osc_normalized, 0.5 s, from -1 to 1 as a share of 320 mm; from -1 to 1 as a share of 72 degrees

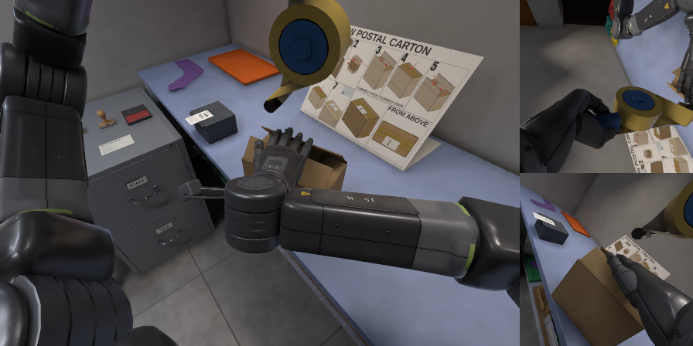R 405 256 938, 39 15 -91, 84 34 42, 30, tips 55 104 74, 26 144 96, 4 153 102, -17 143 101, -40 124 84. L 475 268 1260, 76 -1 -65, 1 100 -1, 16, tips 15 -29 124, 21 -60 126, 5 -60 125, -13 -58 122, -28 -55 110. Base. Head 37 39. Camera 121 55 1305, 54 46 -70, 60 -80 -7

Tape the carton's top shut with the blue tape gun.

[0.003, 0.003, -0.157, -0.002, -0.001, -0.002, 0.38, 0.000, 0.000, 0.000, 0.001, -0.002, 0.005, 0.000, 0.000, 0.000, -0.003, -0.006, 0.002, 0.004, -0.001, 0.000, -0.006, -0.002, 0.003, 0.000, 0.000, 0.000, 0.97, 0.000, 0.000, 0.000, 0.000, 0.000, 0.000, 0.000, 0.000, 0.000, 0.000, 0.000, 0.000, 0.000, 0.000, 0.000, 0.000, 0.000, 0.000, 0.000, 0.000]
